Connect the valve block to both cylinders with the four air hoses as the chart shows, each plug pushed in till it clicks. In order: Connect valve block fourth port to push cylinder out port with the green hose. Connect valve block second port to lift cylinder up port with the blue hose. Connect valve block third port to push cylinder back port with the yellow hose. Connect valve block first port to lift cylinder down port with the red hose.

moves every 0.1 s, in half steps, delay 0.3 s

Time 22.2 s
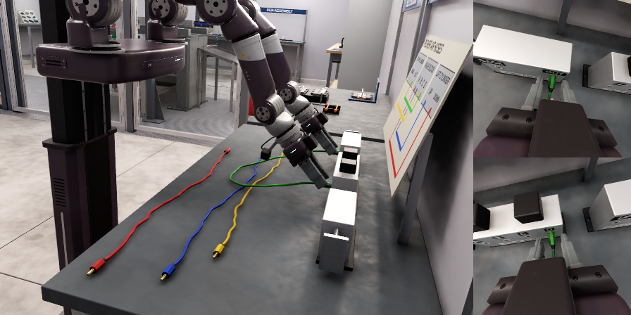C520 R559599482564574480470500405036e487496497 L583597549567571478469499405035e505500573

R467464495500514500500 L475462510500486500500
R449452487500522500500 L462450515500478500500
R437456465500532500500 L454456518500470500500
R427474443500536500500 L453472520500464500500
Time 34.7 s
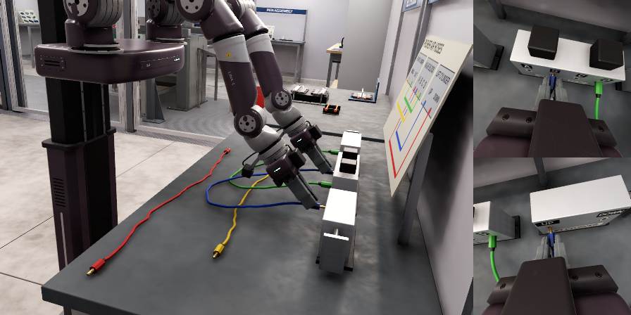C520 R546600452563575481470500404013e480495475 L568598506564574480469500405012e499500545

R498494508
R497496505
R504498500
R510498498
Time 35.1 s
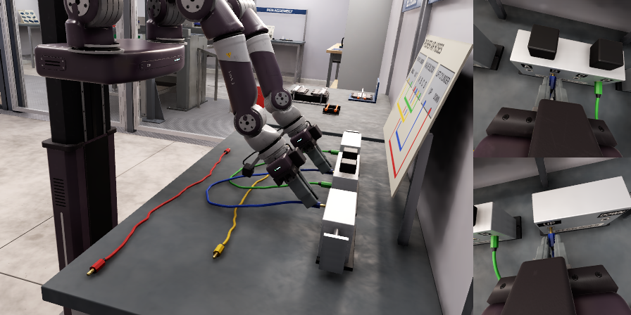C520 R546599453564574480471500404013e480494476 L568598506564574480469500405012e499499545

hold
hold
hold
hold
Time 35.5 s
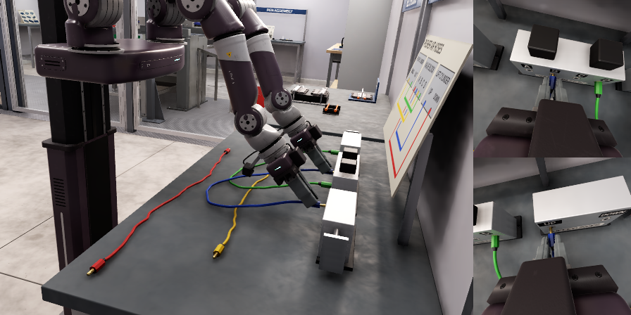C520 R546599453563575481471500404013e480494476 L568598506564574480469500405012e499500545

hold
R503502499
R496504498
R496504498
R497502501
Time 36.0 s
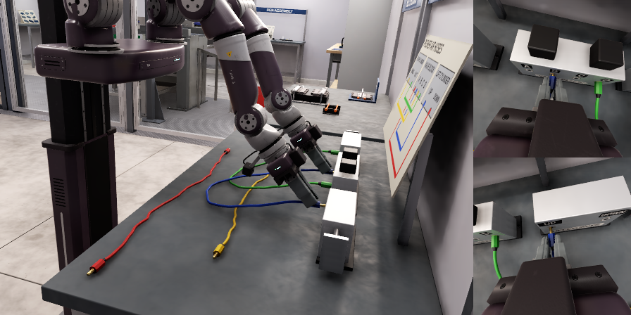C520 R546599453563575481471500404013e480494476 L568598506564574480469500405012e499500545

R504500500
R507498499
R509496500
hold
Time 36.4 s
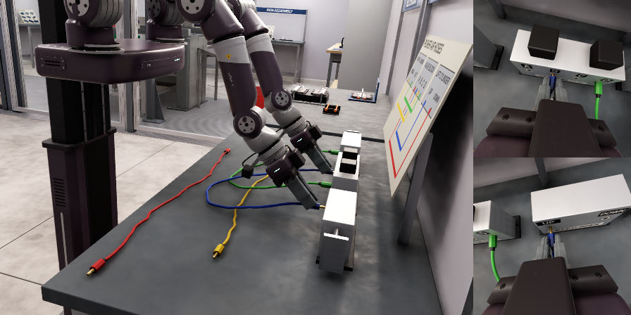C520 R546600452564574480471500404013e480495476 L568598506564574480469500405012e499499545

R507496499
hold
hold
R502492501
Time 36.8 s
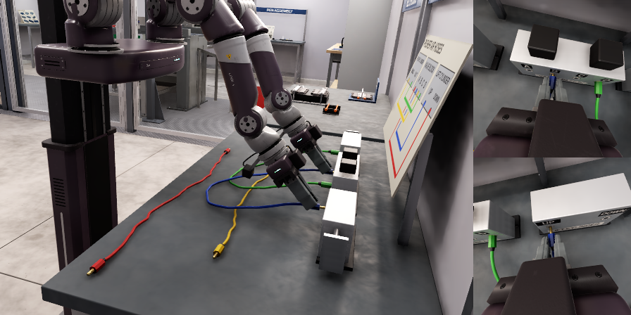C520 R546600452563575481470500404013e480495476 L568598506564574480469500405012e499499545

R499488502
R496492503
R496496503
R502498501
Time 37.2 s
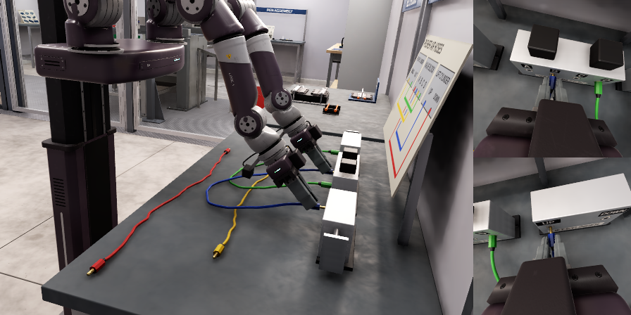C520 R546600452564574480471500404013e480494476 L568598506564574480469500405012e499499545

R510498498
hold
hold
hold
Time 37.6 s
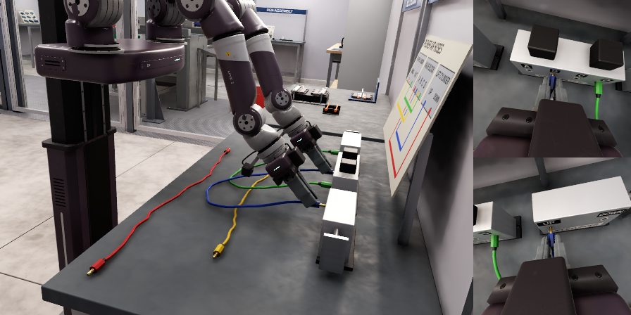C520 R546599452564574480471500404013e480494476 L568598506564574480469500405012e499499545

hold
hold
R504502502
R499506506
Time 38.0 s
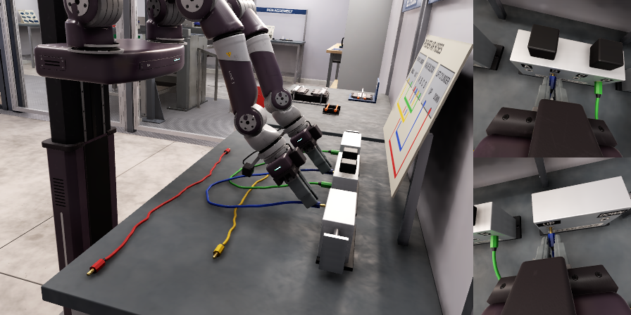C520 R546599452563575481471500404013e480494476 L568598506564574480469500405012e499499545

hold
hold
R503498499
R507498499
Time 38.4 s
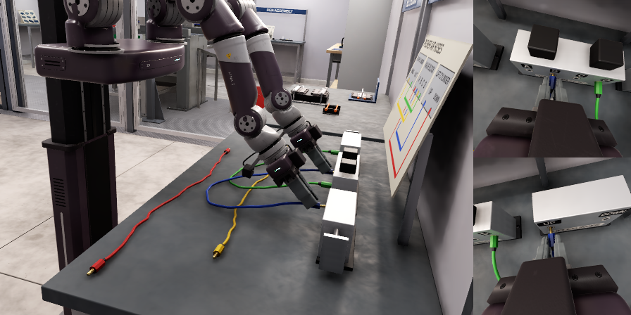C520 R546600453564574480471500404013e480495476 L568598506564574480469500405012e499499545

R507498499
hold
hold
hold
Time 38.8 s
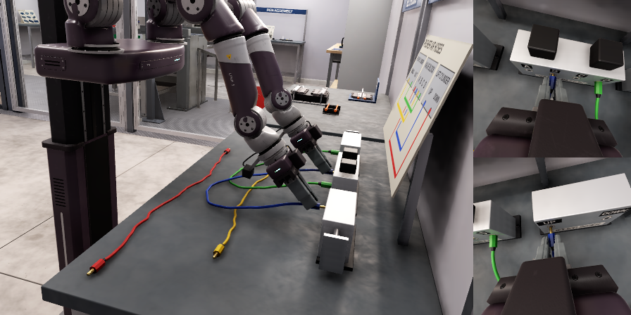C520 R546600453563575481470500404013e480495476 L568598506564574480469500405012e499500545

hold
R503494499
R496492498
hold
hold
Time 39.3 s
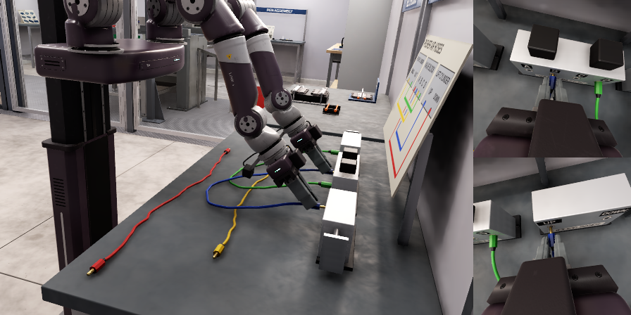C520 R546600453563575481471500404013e480495476 L568598506564574480469500405012e499499545

R501498503
R504498502
R506498501
R507498499
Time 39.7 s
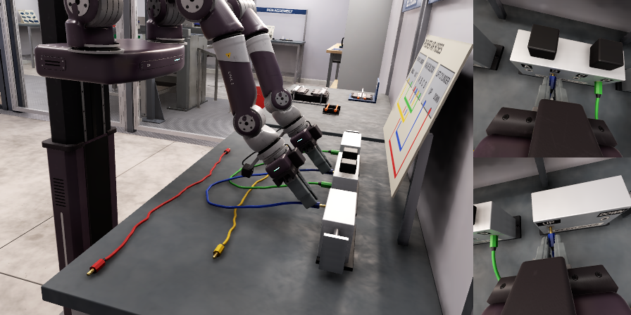C520 R546600452564574480471500404013e480494476 L568598506564574480469500405012e499499545

hold
hold
hold
R507496499
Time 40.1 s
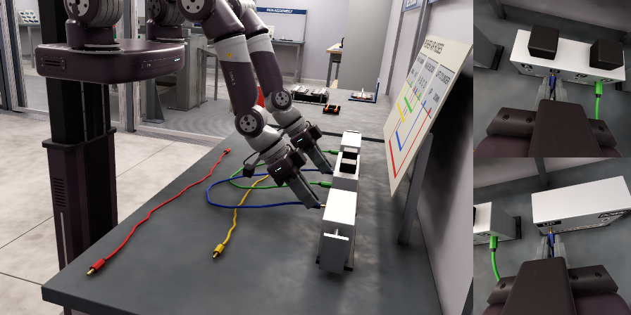C520 R547600452563575481471500404013e480495476 L568598506564574480469500405012e499499545

R510496498
R512496497
R514496498
R512496497
hold
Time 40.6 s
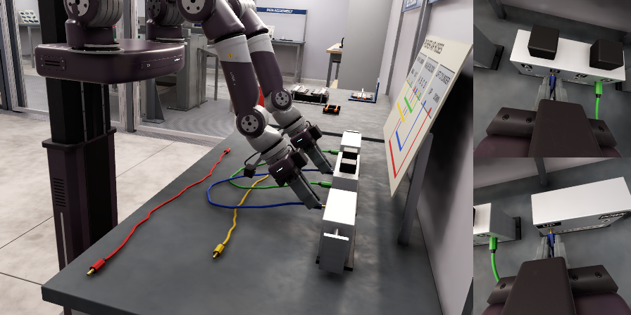C520 R547600452563575481471500404013e480495476 L568598506564574480469500405012e499499545

hold
R512496499 L512498499
R515496496 L514498498
R520496496498500495500 L518496495
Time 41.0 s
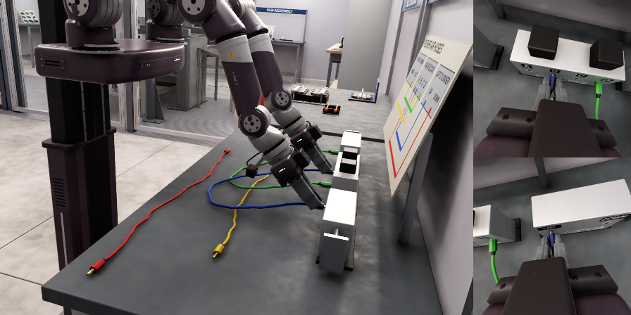C520 R548600451563575481471500404013e481495475 L568598506564574480469500405012e499499545

R523496493 L522496495497500496500
R526496492 L526496492
R530496492 L528496491
R533496491 L533496491
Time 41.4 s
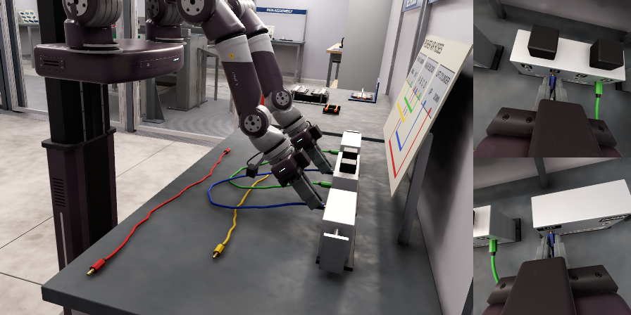C520 R548600451563575480470500404013e481496476 L568598506563575480469500405012e500500545

R536496490 L536496490
hold
R525496494 L525498494
R515496496498500495500 L515498496
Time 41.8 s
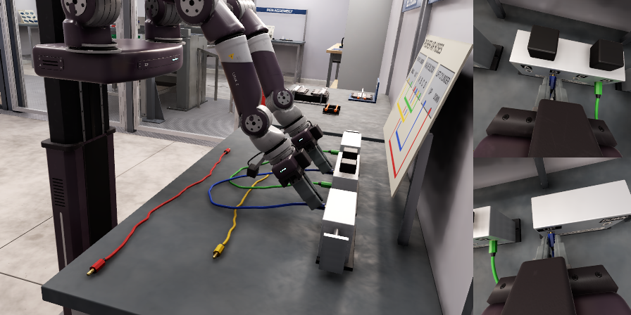C520 R549600451563575481470500404013e481497475 L569598506563575479469499405013e501500545

R504498500 L504500500500498496500
R496498503499500497500 L496500503
R492498503 L493500505
R491498505 L493500505
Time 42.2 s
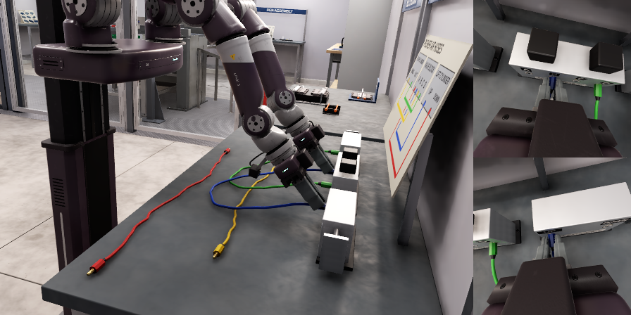C520 R550600451563575481470500404013e481496476 L569598506563575479469500405012e500500545

L493500505499500502500
hold
hold
R491498505500500500523 L493498505502500501523
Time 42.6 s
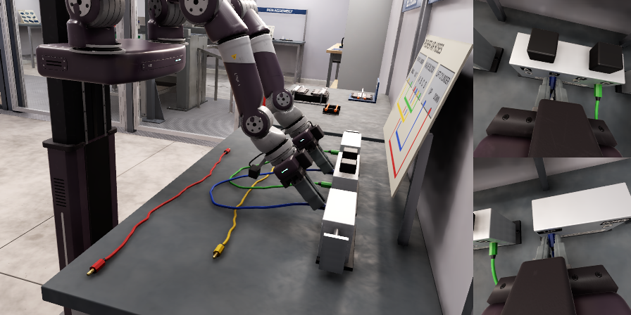C520 R550600451564574480470500404013e481495476 L569598506564574479470500405012e499499545

R491496505 L490498506
R489494504 L490496506
R494492504 L494492504500498500500
R494488504500504500500 L494488504500496500500
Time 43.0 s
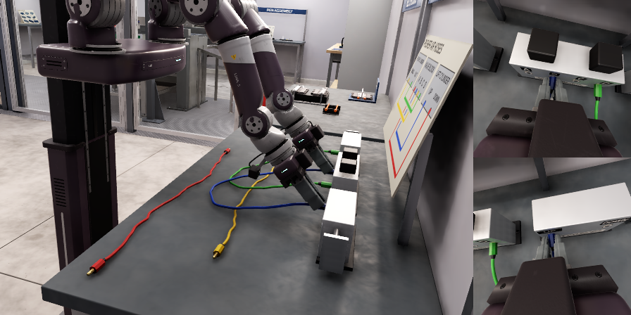C520 R550600451564574480470500404015e481495476 L569598506564574479469500405018e499499545

R489480504500508500500e499494506 L490480506498494499500e490484502
R474464503500514500500 L480462519498486499500
R458450500500524500500 L470450535500476500500
R449458491500532500500 L471458552500468500500
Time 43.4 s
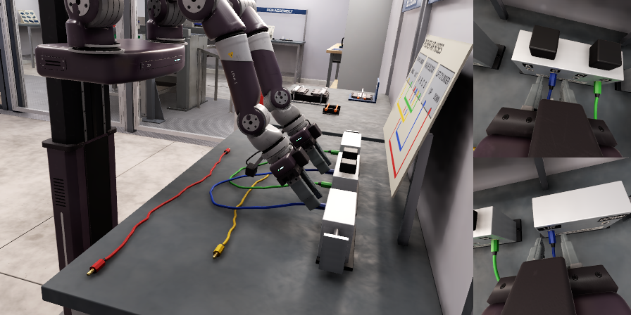C520 R548598452564574480469500405036e480494476 L568597507564574481471500404035e499498545

R450474480499538502500 L479474567500464500500
R453488473499540502500 L486488575502460501500
R457494470500540500500 L490494577502460501500
R454498471498540499500 L489496579503460499500
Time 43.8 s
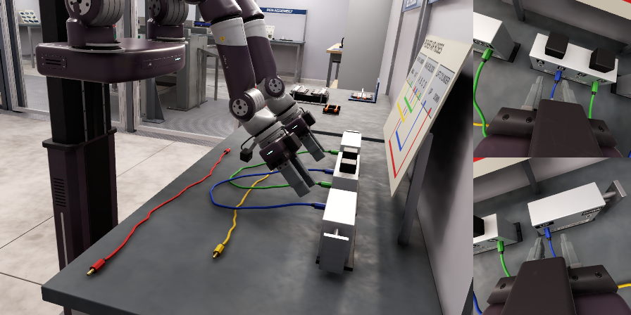C520 R541590451560574470455501411036e477484479 L563589513566574489485499401035e495488545

R452498470497540501500 L488498581501460498500
R451498472499542502500 L488498581501460498500
R452500470500542500500 L489500579502460501500
R452502470498540499500 L489502579502460501500
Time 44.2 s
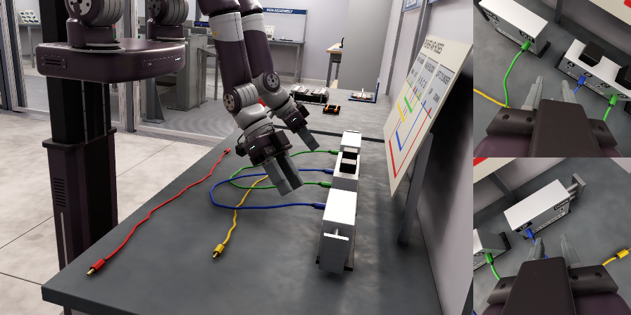C520 R532589445550574455432501427036e477481480 L561587528567574508512499401035e495484546

R455502470498540499500 L491504580503460499500
R454504471497542501500 L489504579501460498500
R451504472499540502500 L489504579500460500500
R451504472500540500500 L487504578500460500500
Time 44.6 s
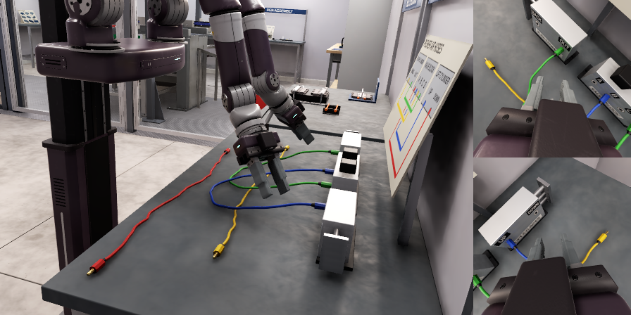C520 R521589438533574441412501452036e479481480 L558588546561574528543500410035e498483549

R451504472500540500500 L487504578503460499500e517508524
R453504473497540501500 L488504576503462499500e517512524
R452506475497540501500 L486504575502462501500e521512526
R454506476500540500500 L484506575500460500500e524512525
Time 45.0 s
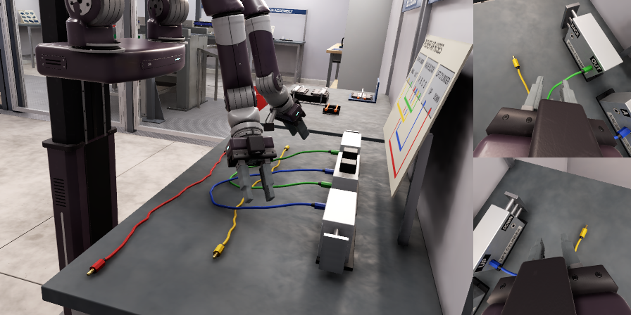C520 R513590432517574435403500475036e480482479 L557589560552574542564499423035e501483552

R453508478500540500500 L486510571501460498500e523516526
R458512480499538502500 L486514562501464498500
R463514485499534502500 L486516553502468501500
R474510490498524499500 L489512537502476501500
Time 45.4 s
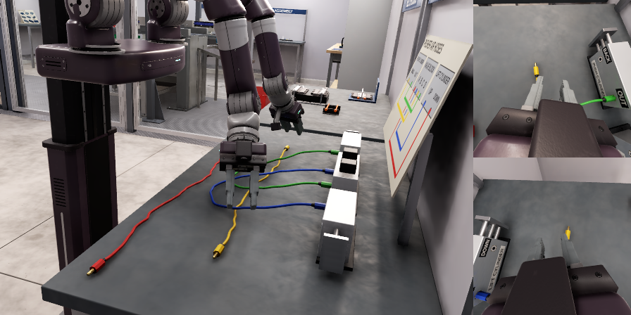C520 R503592426495574432400500507036e481485475 L554590577536574557585500447035e506486559

R480508495498514499500 L491508524500486500500
hold
R496498500500502500500 L496500505500498500500
hold
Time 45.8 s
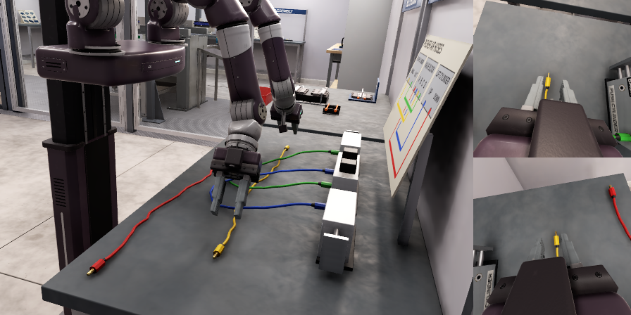C520 R497594423482573434404500527036e482488473 L552593586524573563593500464035e508489562

hold
hold
hold
R497518496500502500500 L500518504
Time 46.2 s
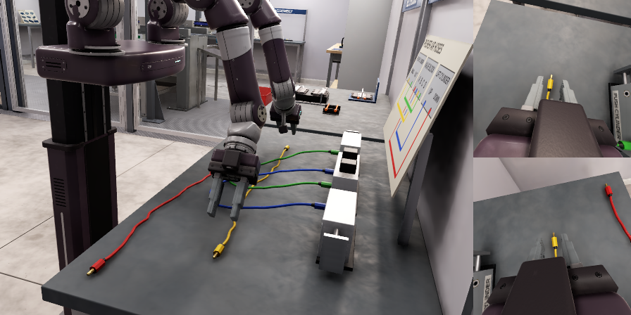C520 R495595423480573435405500530036e482488473 L551594587523574564594500467035e509489562

R496538494 L503538508
R495552493500504500500 L505550509
R498550495 L504550506
R497544496 L499544506
R496534498 L500534504
